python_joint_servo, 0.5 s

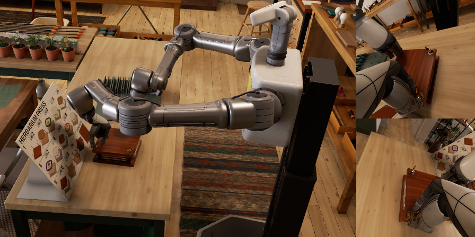R joints 77 42 -84 112 71 -57 23, 571 -14 85, -11 -24 -96, 38 89 -26, 6, tips 16 34 135, 17 66 136, 7 47 80, -11 44 71. L joints 82 38 -83 72 115 -74 -85, 694 134 85, 16 19 -97, 60 76 25, 6, tips 16 -34 135, 17 -66 136, 7 -47 80, -11 -44 71. Torso joints 728. Base. Camera 146 1366 1107, 15 -82 -55, -98 -21 6
right.servo_j([1.343, 0.734, -1.471, 1.958, 1.248, -0.996, 0.402])
right.gripper.move(0.006)
right.move_thumb(0.016, 0.034, 0.135)
right.move_index(0.017, 0.066, 0.136)
right.move_middle(0.007, 0.047, 0.080)
right.move_ring(-0.011, 0.044, 0.071)
left.servo_j([1.431, 0.665, -1.452, 1.262, 2.012, -1.295, -1.476])
left.gripper.move(0.006)
left.move_thumb(0.016, -0.034, 0.135)
left.move_index(0.017, -0.066, 0.136)
left.move_middle(0.007, -0.047, 0.080)
left.move_ring(-0.011, -0.044, 0.071)
torso.move(0.728)
base.move(0.000, 0.000, 0.000)

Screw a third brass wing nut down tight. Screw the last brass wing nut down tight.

right.servo_j([1.295, 0.725, -1.458, 2.017, 1.005, -1.155, 1.030])
right.gripper.move(0.000)
right.move_thumb(0.017, 0.039, 0.133)
right.move_index(0.017, 0.064, 0.135)
right.move_ring(-0.010, 0.043, 0.072)
left.servo_j([1.440, 0.589, -1.441, 1.182, 1.976, -1.512, -1.950])
left.gripper.move(0.000)
left.move_thumb(0.017, -0.038, 0.135)
left.move_index(0.018, -0.062, 0.135)
left.move_ring(-0.011, -0.043, 0.071)
